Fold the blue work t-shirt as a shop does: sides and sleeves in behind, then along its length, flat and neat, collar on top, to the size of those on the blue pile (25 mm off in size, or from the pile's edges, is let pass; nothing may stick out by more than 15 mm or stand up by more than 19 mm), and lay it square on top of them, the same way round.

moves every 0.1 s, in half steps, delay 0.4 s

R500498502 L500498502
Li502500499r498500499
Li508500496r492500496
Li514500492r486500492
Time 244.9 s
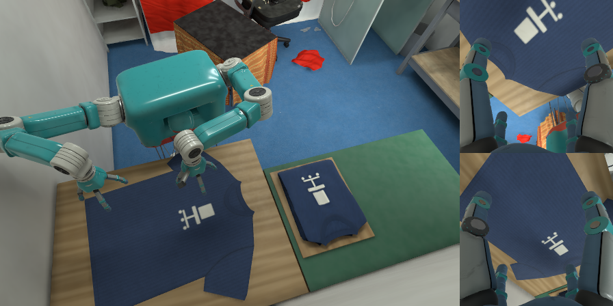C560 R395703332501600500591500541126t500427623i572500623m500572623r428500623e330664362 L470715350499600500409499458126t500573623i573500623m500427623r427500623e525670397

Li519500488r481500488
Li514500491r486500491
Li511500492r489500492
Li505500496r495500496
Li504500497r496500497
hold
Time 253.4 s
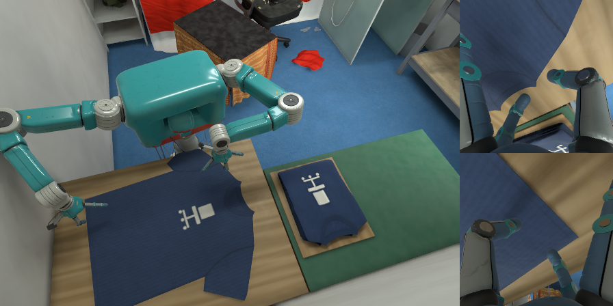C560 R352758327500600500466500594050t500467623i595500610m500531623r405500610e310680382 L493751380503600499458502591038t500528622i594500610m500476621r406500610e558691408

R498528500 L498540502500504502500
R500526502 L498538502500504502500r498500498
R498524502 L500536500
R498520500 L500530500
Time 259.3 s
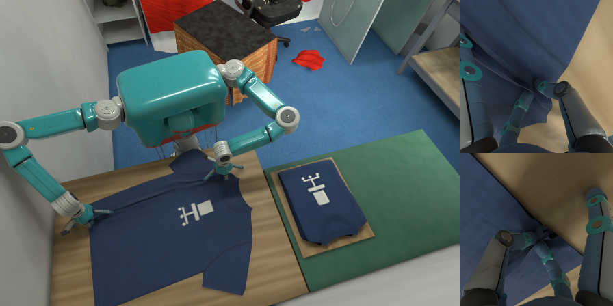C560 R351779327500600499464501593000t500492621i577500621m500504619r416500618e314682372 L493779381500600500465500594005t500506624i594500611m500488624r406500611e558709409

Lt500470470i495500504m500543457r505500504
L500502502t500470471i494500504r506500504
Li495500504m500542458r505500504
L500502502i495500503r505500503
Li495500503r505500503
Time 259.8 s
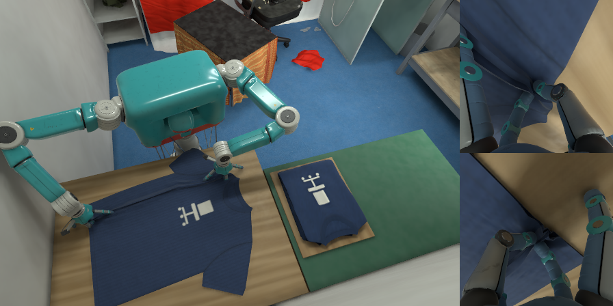C560 R351779327500600500464500593000t500492621i575500622m500504619r416500618e314682372 L493779381500600500465500594002t500503623i592500612m500488623r407500612e558709408

L500504502i496500502
Li495500503r504500503
L500502502i495500503r505500502
Li495500503r503500501
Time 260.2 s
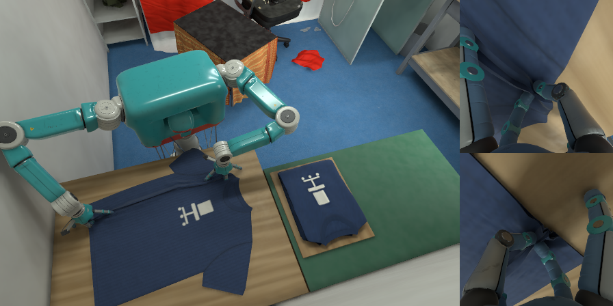C560 R351779327500600500464500593000t500492621i575500622m500504619r416500618e314682372 L493779381500600500465500594001t500503623i587500616m500488623r413500616e558709409

Lr500500499
Lr503500501
Li499500500r504500502
L500504502
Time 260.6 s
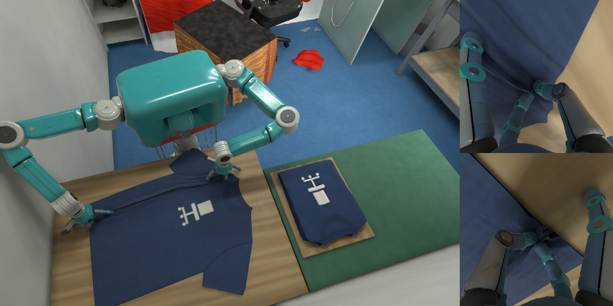C560 R351779327500600500464501593000t500492621i575500622m500504619r416500618e314682372 L493779381500600500465500594001t500503623i581500620m500488623r420500620e558709409

hold
Li498500501
L500502502i497500501
hold
hold
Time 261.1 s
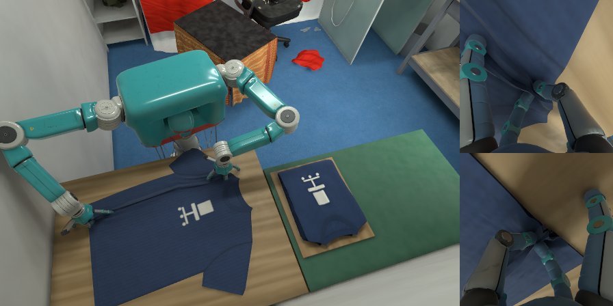C560 R351779328500600500464501593000t500492621i575500622m500504619r416500618e314682372 L493779381500600500465500594001t500503623i578500621m500488623r424500622e558709409

hold
hold
L500504502
hold
hold
L500502502
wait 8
R498500500 L500500502
R498496500 L500496502
R500490500 L500490502
R500484502498500500500 L500482500
R500476502m500469468 L500474500498500498500
R500470500498500498500 L500470500
R500464500 L500466500498500498500
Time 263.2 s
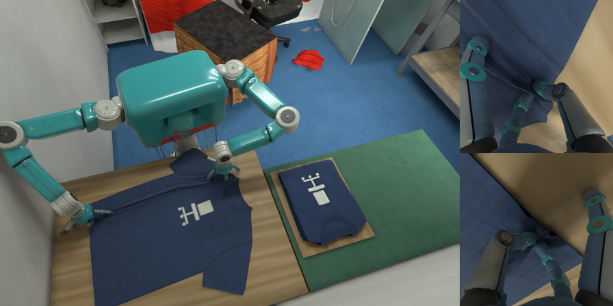C560 R351779327500600500464500593000t500492621i575500622m500504619r416500618e314682373 L493779381500600500465500594001t500503623i575500622m500488623r425500622e558709409

R500462500498500498500 L500462500
R500462498 L500460500498500500500
R500462500498500500500 L500462502498500498500
R500462500498500500500 L502462502498500498500
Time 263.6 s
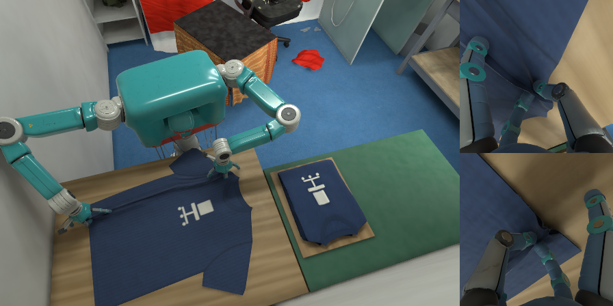C560 R351774327501600498464502593000t500492621i575500622m500504619r416500618e312681375 L493773381501600499465501594001t500503623i575500622m500488623r425500622e558706408

R500462500498500498500 L502462500498500498500
R498462500498500498500 L500462500498500498500
R500460500498500498500 L500462500
R500460500 L500462500498500500500
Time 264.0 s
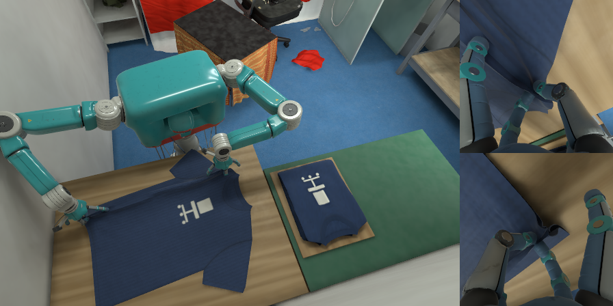C560 R351766327501600497464503593000t500492621i575500622m500504619r416500618e311680380 L494765380501600497465503594001t500503623i575500622m500488623r425500622e559701409

R500462500498500500500 L500462500496500499500
R500462500498500500500 L500462500
R498462498498500498500 L500462500498500498500
R500464498498500498500 L502464500
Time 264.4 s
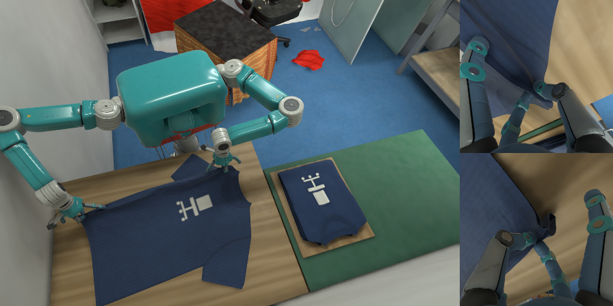C560 R351757327502600495464506593000t500492621i575500622m500504619r416500618e309679384 L494757380502600496465505594001t500503623i575500622m500488623r425500622e559696409

R500468500 L502468500498500498500
R500472500498500500500 L500474500
R498478500 L500478500
R500484502 L500484500
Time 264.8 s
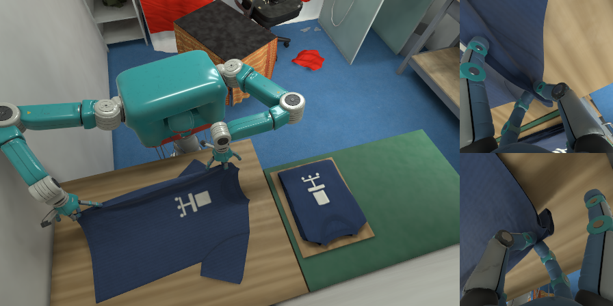C560 R351749326503600493464507593000t500492621i575500622m500504619r416500618e308679387 L494749380503600494465507593001t500503623i575500622m500488623r425500622e559691410

R500490502 L500490502
L500494502498500500500
hold
hold
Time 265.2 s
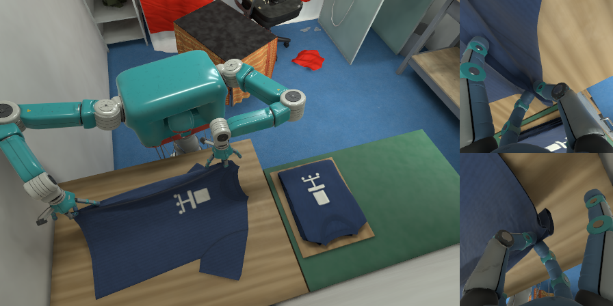C560 R351744326503600492464508593000t500492621i575500622m500504619r416500618e308678388 L494744380503600493465508593001t500503623i575500622m500488623r425500622e559688410

hold
hold
hold
hold
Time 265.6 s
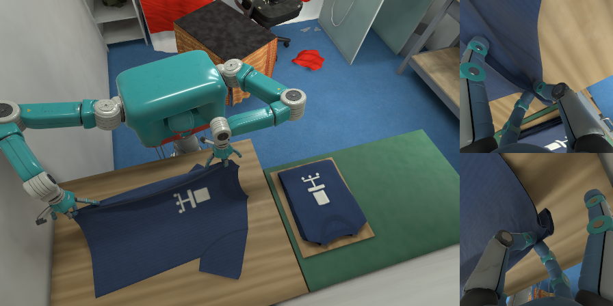C560 R352744326503600492464508593000t500492621i575500622m500504619r416500618e308678389 L494743380503600492465509593001t500503623i575500622m500488623r425500622e559688411

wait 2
R500496500498500498500
R500494500 L500494500
R500490502 L500490502
R500486502 L500488502
R500484502 L502484502498500498500
R500482502498500500500 L502480502
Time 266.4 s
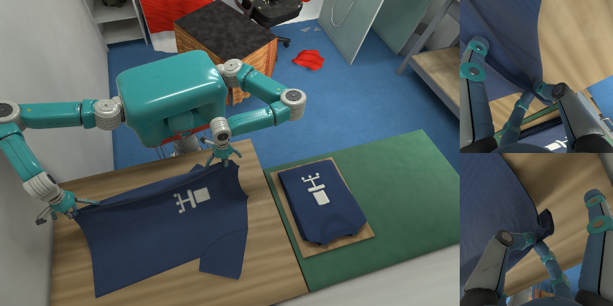C560 R352744326503600492464509593000t500492621i575500622m500504619r416500618e308678389 L494744380503600492465508593001t500503623i575500622m500488623r425500622e559688411

R500478502e495508507 L503478504498500498500
R502474502498502498500 L505476503
R502470502496502499500 L505472503498500498500
R503468504496500499500 L507468503496500499500
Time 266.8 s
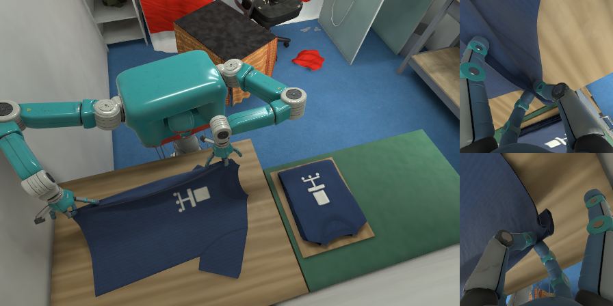C560 R352741326503600491464509593000t500492621i575500622m500504619r416500618e308678389 L495741380504600491465510593001t500503623i575500622m500488623r425500622e559686411

R505464503 L507464503
R504460501496500499500 L507462503496500499500
R504458501496500499500 L507458503
R505456505496500499500 L507456505496500499500e502468516
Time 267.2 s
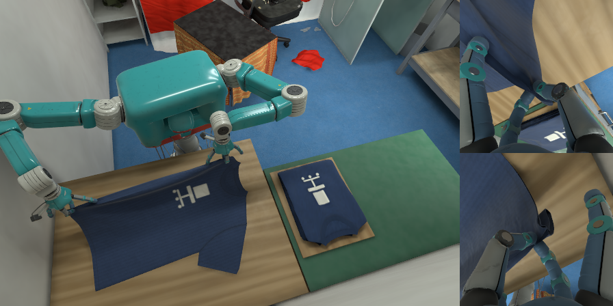C560 R352736326504599489465512593000t500492621i575500622m500504619r416500618e307679391 L495736380505599489465511593001t500503623i575500622m500488623r425500622e560683412

R507454505496500499500 L509454505495500497500
R507454503496500499500 L509454505495500497500
R507454503495500497500 L509454505496500499500
R507454503495500497500 L509454505496500499500
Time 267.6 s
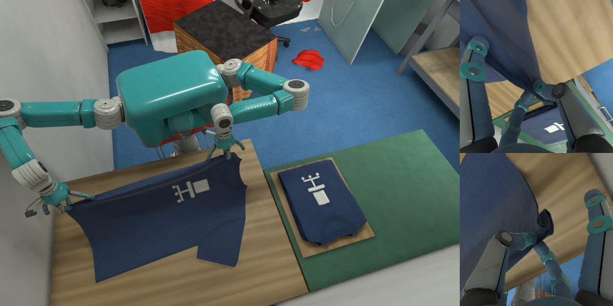C560 R354727327505599486465515593000t500492621i575500622m500504619r416500618e307679392 L497727381505599487465514593001t500503623i575500622m500488623r425500622e561679415

R507454503496500499500 L509454505496500499500
R507454503496500499500 L509454505496500499500
R507454505496500499500 L509454505495500497500
R507454505496500499500 L509454505495500497500
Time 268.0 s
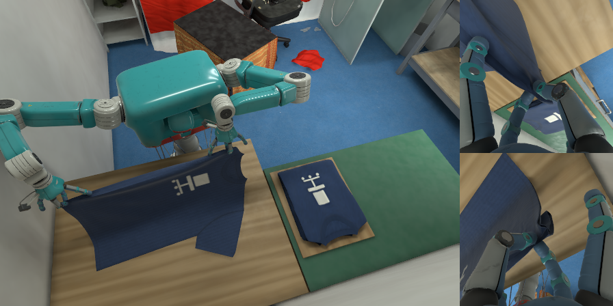C560 R355718327507598483465519592000t500492621i575500622m500504619r416500618e307679393 L499718381507598483465518592001t500503623i575500622m500488623r425500622e561673418

R507454505494500499500 L507454505494500499500
R507454505494500499500 L509456505496500499500
R507454505496500499500 L511456504495500497500
R507454503496500499500 L509454505495500497500
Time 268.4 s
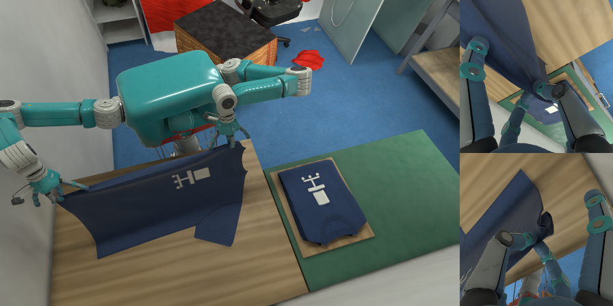C560 R357708328508598480466522591000t500492621i575500622m500504619r416500618e307678392 L501708382508598480466522591001t500503623i575500622m500488623r425500622e562668421

R507454505495500497500 L509454505496500499500
R509454505495500497500 L509454507496500499500e499476520
R509454505494500499500 L509456507493500497500e498468529
R507456505494500499500 L511454506493500497500e497466531
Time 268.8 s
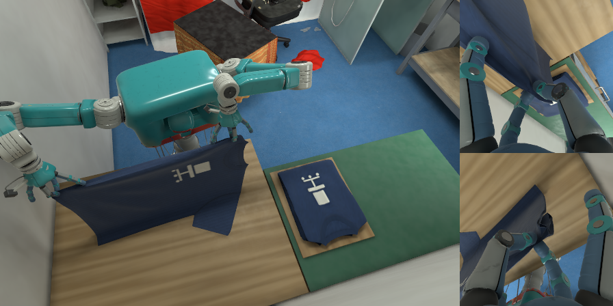C560 R359698329509597476466526590000t500492621i575500622m500504619r416500618e308677390 L503699383510597477466525591001t500503623i575500622m500488623r425500622e562664425

R507456507494500499500 L511454506494500499500e498474527
R509454507494500499500 L509454507494500499500e497482519
R509454505495500497500 L509456507493500497500e496484517
R509454505495500497500 L511456504495500497500e495478523
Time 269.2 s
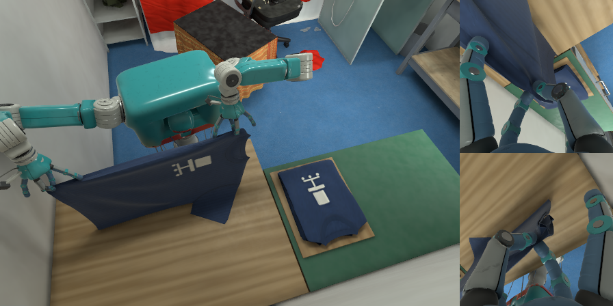C560 R361689330511595472466530589000t500492621i575500622m500504619r416500618e309676387 L505689384511596473466530589001t500503623i575500622m500488623r425500622e561659429

R509456507494500499500 L511454506495500497500e494472529
R509456509494500499500 L511454508493500497500e494476527
R511454508493500497500 L511454508493500497500e494478527
R511456506493500497500 L511456506494500499500e492476527
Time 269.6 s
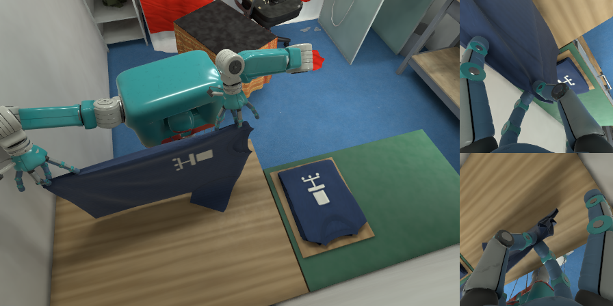C560 R363679331513594468467534588000t500492621i575500622m500504619r416500618e311675383 L507680385512594468467534588001t500503623i575500622m500488623r425500622e561654434

R507464505 L509464505496498499500e495482521
R505474505496500501500 L507472505496500499500
R507478503e506490499 L505478503498500498500
R507476503498500498500e505484503 L507476503498500498500
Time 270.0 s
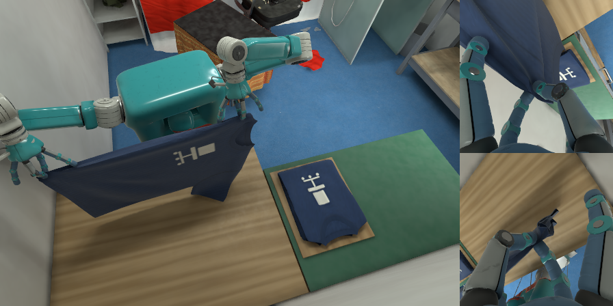C560 R365669332514592463468539586000t500492621i575500622m500504619r416500618e314671378 L510669386514592464467538586001t500503623i575500622m500488623r425500622e559647442

R507466507495500497500e507478505 L507470505495500497500e494486517
R507462509e509476507 L509464507e492482526
R507464509496500499500e509478505 L509464509496500499500e493486521
R509468505494500499500e509480503 L509468507496500499500e496490513
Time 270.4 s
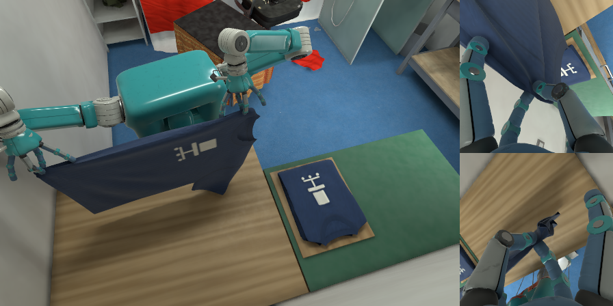C560 R367665333514591462468541585000t500492621i575500622m500504619r416500618e316670377 L512664387514592463467540586001t500503623i575500622m500488623r425500622e558646443

R509472503e507482503 L507472505496500499500e496490513
R507474505496500499500e507484503 L507474505496500499500e494490513
R505478507e505488503 L505476505e494490513
R503480506498500498500 L505480505498500498500e494490513
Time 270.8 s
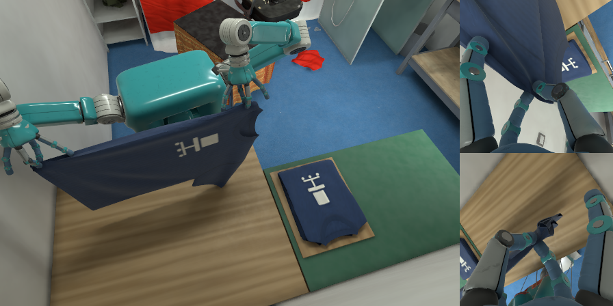C560 R368657334516590459468544584000t500492621i575500622m500504619r416500618e318665378 L514658388515590460468543584001t500503623i575500622m500488623r425500622e557643447

R502484502 L505484503498500498500
R502486502 L502486502
R502490502498500500500 L500490502
R500494502 L500494502
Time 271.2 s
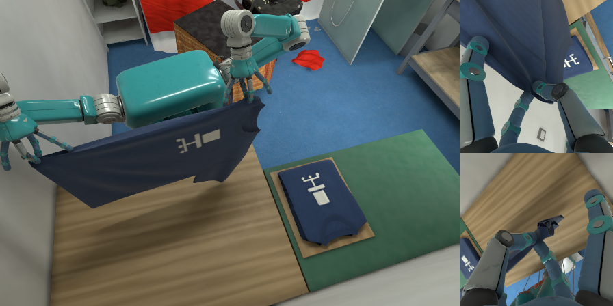C560 R370653335516589457469546583000t500492621i575500622m500504619r416500618e319661379 L515653389516589458468545583001t500503623i575500622m500488623r425500622e556641450

hold
R498496502
hold
hold
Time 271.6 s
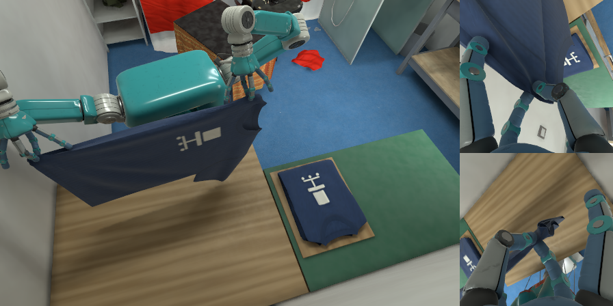C560 R371651335517588456469547582000t500492621i575500622m500504619r416500618e320659379 L515651389516589457469546583001t500503623i575500622m500488623r425500622e555640451

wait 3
R500498500 L500496500498500498500
R500498498 L502496500
R501496496 L502498498
R503496493498500498500 L503498493
R502498490 L506498489498500500500
R502498488 L506498487496500499500
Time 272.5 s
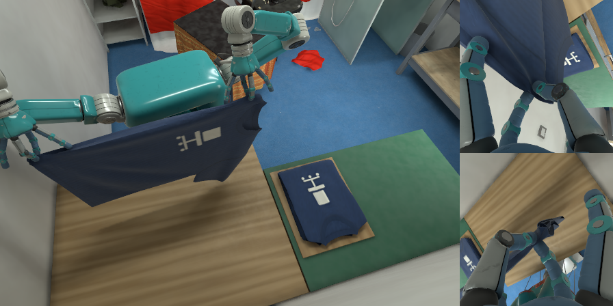C560 R371650335517588456469547582000t500492621i575500622m500504619r416500618e320659379 L516650389517588456469547583001t500503623i575500622m500488623r425500622e555640451

R506498485498500498500 L508498487
R507498481496502499500e504504489 L510498484498500498500
R507500479496502499500e506504487 L509498480496500499500
R507500477496500499500e504504489 L509498476496500499500
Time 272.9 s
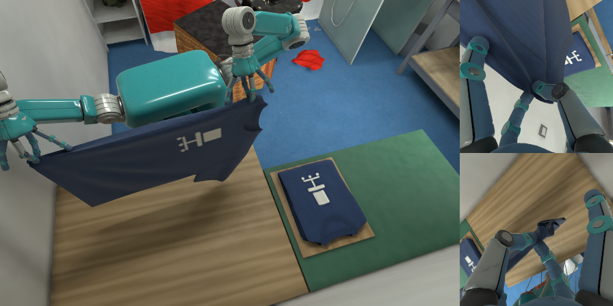C560 R371650333517588455469548582000t500492621i575500622m500504619r416500618e320659378 L516651387517588456469548582001t500503623i575500622m500488623r425500622e555640450

R509498476 L511500476496500499500
R508500474 L513500476496500499500
R510502472498500500500 L514500474
R511502468 L514502472
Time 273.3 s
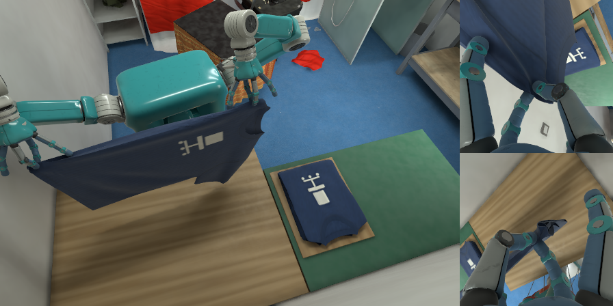C560 R373651328518586453470550581000t500492621i575500622m500504619r416500618e322659376 L519651382518586453469550581001t500503622i575500622m500488624r425500622e555641448

R509504468498500498500 L514504470
R511506468 L514504470498500498500
R511506468 L514506470
R511508468498500500500 L516508469e500504490
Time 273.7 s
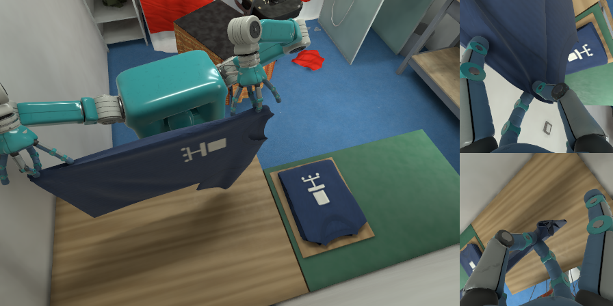C560 R375651323518586452470551580000t500492621i575500622m500504619r416500618e323658374 L521651377518585451470552580001t500503622i575500622m500488624r425500622e556642446

R511510468 L515510467e499504490
R509512468 L512510470
R509512468 L512512470498500498500
R509514468498500498500 L514514470
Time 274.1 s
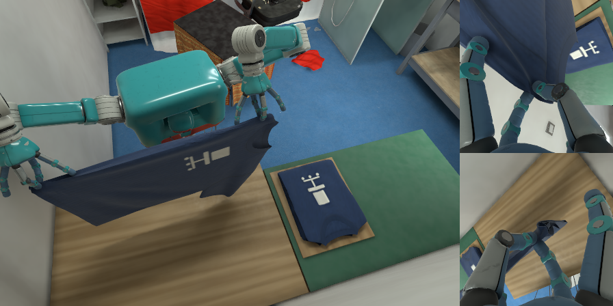C560 R378653315519585451470552580000t500492621i575500622m500504619r416500618e326657372 L524653370519585451470553579001t500503622i575500622m500488624r425500622e556643443

R510516470 L514516472
R510518470 L512516472498502500500
R510518470498500500500 L514518470
R512520470 L514520470
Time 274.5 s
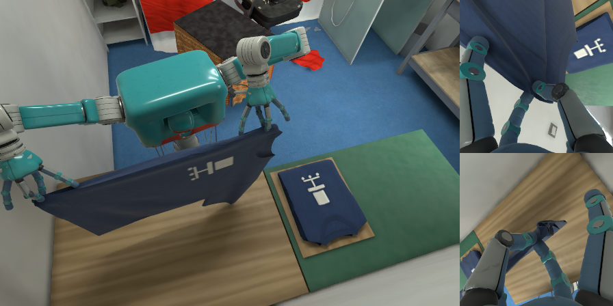C560 R381656308519585451470552580000t500492621i575500622m500504619r416500618e328657370 L527656362519585450470553579001t500503622i575500622m500488624r425500622e555644440

R510520470 L512520472
R508522471 L512522472498500498500
R508524473498502498500 L512524472
R510526472 L512526474
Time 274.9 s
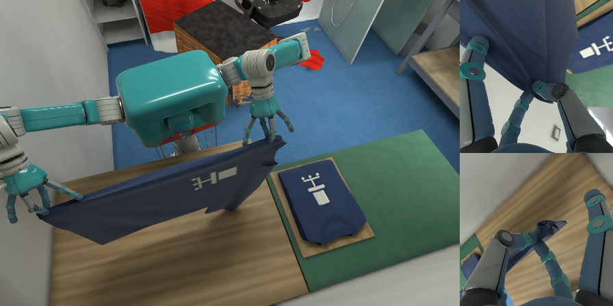C560 R384660301519585450470553579000t500492621i575500622m500504619r416500618e330657367 L530660355519584449470554579001t500503622i575500622m500488624r425500622e556647436

R510528472498500500500 L510526474
R508528473 L510526474
R508528473 L510528474498500498500
R508530473498500498500e505500493 L510530474
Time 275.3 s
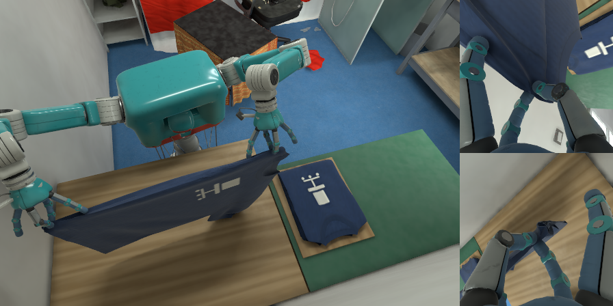C560 R386666294519584450471554579000t500492621i575500622m500504619r416500618e331658365 L533666348519584449471555578001t500502622i575500622m500488624r425500622e556650433

R508532474 L510532474t500471473m500543457
R509532476498500500500 L510534474
R508536474 L511534476498500500500
R508536474 L511536476
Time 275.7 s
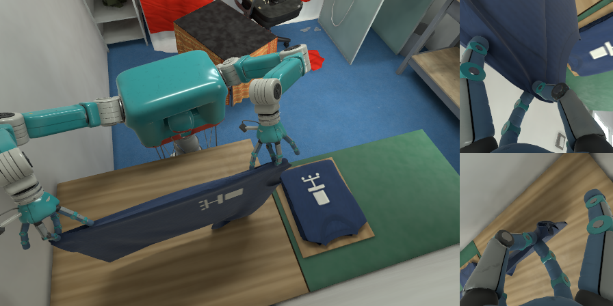C560 R389673287519584449471554579000t500492621i575500622m500504619r416500618e333659362 L535673342520583448471555578001t500502622i575500622m500488624r425500622e557653429

R507538477498500498500 L509538476
R507538479 L509538476
R507540479 L507538479498500498500
R507540479 L507540479e500514490
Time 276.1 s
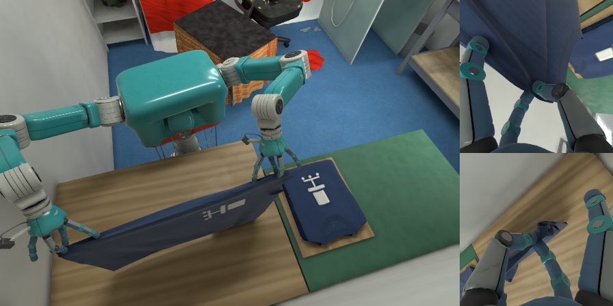C560 R391681281520583448471555578000t500492621i575500622m500504619r416500618e335660360 L538681336520583448471556578001t500502622i575500622m500488624r425500622e558657426

R505540479498500500500 L507542479
R505540481 L505540481
R506538483 L506538483
R506536485 L506536485498500500500
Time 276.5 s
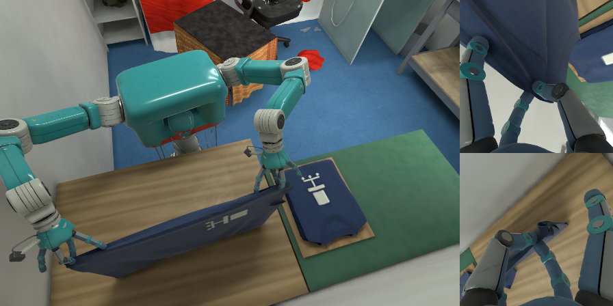C560 R393690275520583448471556578000t500492621i575500622m500504619r416500618e336662357 L539690330520583447471556577001t500502622i575500622m500488624r425500622e558661423

R504532487 L504532487
R502530488498500498500 L502530490
R502526490 L502526490
R503524491e507500495 L503522491
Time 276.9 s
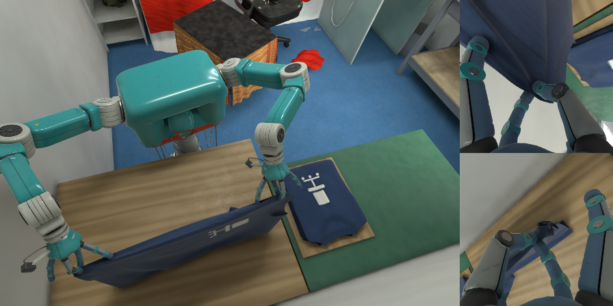C560 R395700271520583447471556577000t500492621i575500622m500504619r416500618e338664354 L541699325520582447471557577001t500502622i575500622m500488624r425500622e558665420

R501520494 L503520493
R501514496 L501516496
R500512498 L499512496
R500510498 L500508498
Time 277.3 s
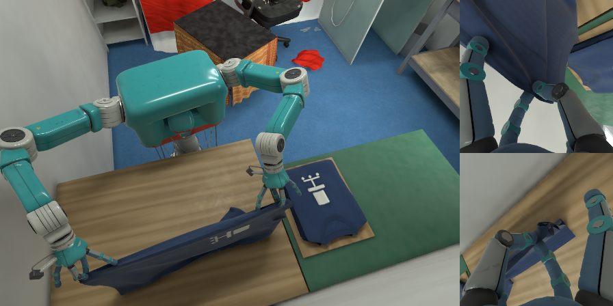C560 R396707267521582447471557577000t500492621i575500622m500504619r416500618e339667352 L542707322520582446471557577001t500502622i575500622m500488624r425500622e558669417

R500506498 L502504500
L502502502
R498498502498500500500
hold
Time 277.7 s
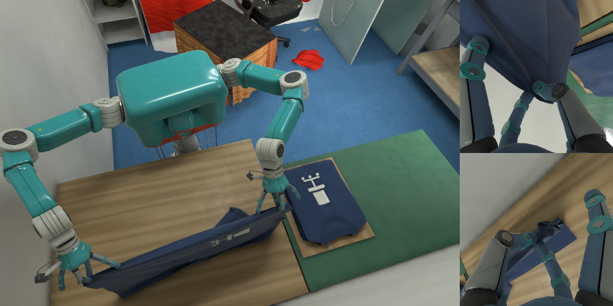C560 R397711266521582447472557577000t500492621i575500622m500504619r416500618e340667351 L542711320520582446471557577001t500502622i575500622m500488624r425500622e558671416

hold
hold
hold
hold
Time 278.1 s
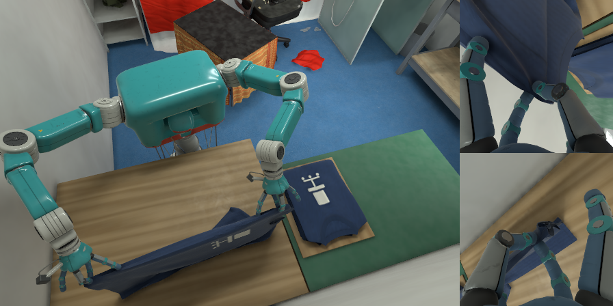C560 R397713265521582446471557577000t500492621i575500622m500504619r416500618e340667351 L542713320520582446471557577001t500502622i575500622m500488624r425500622e559672416

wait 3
R498494502 L498494502
R498492502 L498492502
R499488504 L499488504498500498500
R499484504 L499486504
R497480507 L499482506
R497478507 L497478507
R497474507 L497472509
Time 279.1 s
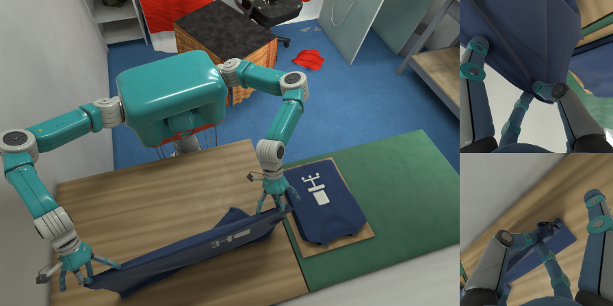C560 R397712265521582446471558577000t500492621i575500622m500504619r416500618e340667351 L542712320520582446471557577001t500502622i575500622m500488624r425500622e558671416

R495468509 L498468510
R496464511 L496464511
R496462513 L494462513
R494460513498500500500 L496458515
